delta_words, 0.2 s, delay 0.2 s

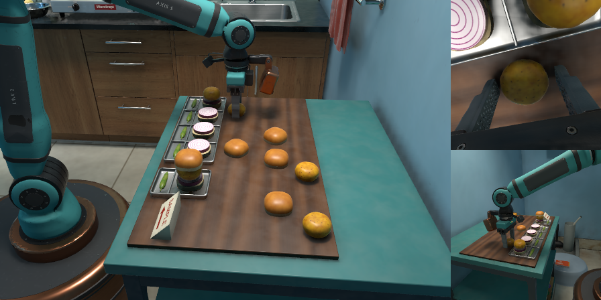R 27 487 966, 0 100 0, 11 0 99, 66. Base. Camera 518, -1 55 84, 100 1 0

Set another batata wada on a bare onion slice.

R right 0 tipaway 0 close 19 B500500500
